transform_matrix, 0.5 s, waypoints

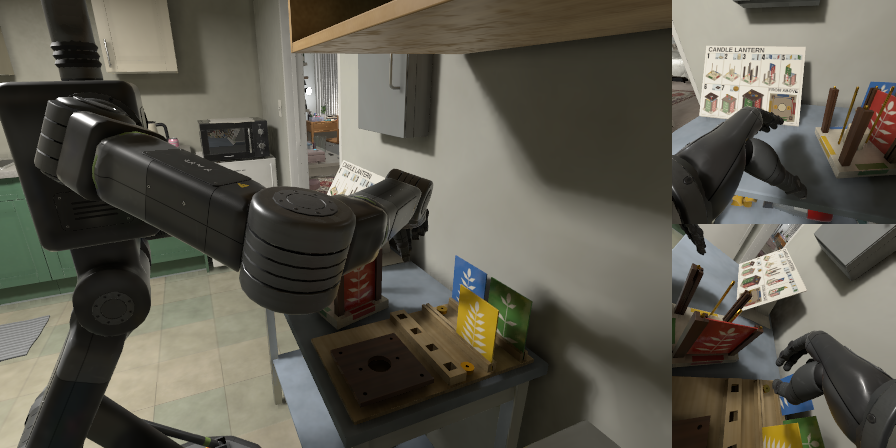R 523 -192 207, 25 11 -96, 49 84 23, 20, tips 15 30 124, 24 64 125, 6 64 125, -10 40 66, -21 39 60. L 339 154 111, 46 -52 -71, -88 -39 -29, 96, tips 15 12 123, 21 -106 124, 4 -106 125, -13 -107 122, -28 -104 102. Base. Camera 94 -794 540, 38 86 -35, 91 -42 -2
right matrix: -0.835 0.491 0.249 0.523 0.528 0.841 0.114 -0.192 -0.153 0.227 -0.962 0.207; gripper: 0.020; thumb: 0.015 0.030 0.124; index: 0.024 0.064 0.125; middle: 0.006 0.064 0.125; ring: -0.010 0.040 0.066; little: -0.021 0.039 0.060
left matrix: 0.127 -0.876 0.465 0.339 -0.759 -0.388 -0.523 0.154 0.639 -0.286 -0.714 0.111; gripper: 0.096; thumb: 0.015 0.012 0.123; index: 0.021 -0.106 0.124; middle: 0.004 -0.106 0.125; ring: -0.013 -0.107 0.122; little: -0.028 -0.104 0.102
base: 0.000 0.000 0.000

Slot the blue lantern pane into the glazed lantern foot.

right matrix: -0.284 0.946 0.155 0.639 0.953 0.260 0.158 -0.209 0.109 0.192 -0.975 0.208; thumb: 0.015 0.029 0.124; ring: -0.010 0.041 0.065
left matrix: 0.128 -0.876 0.464 0.339 -0.758 -0.388 -0.525 0.154 0.640 -0.285 -0.714 0.111
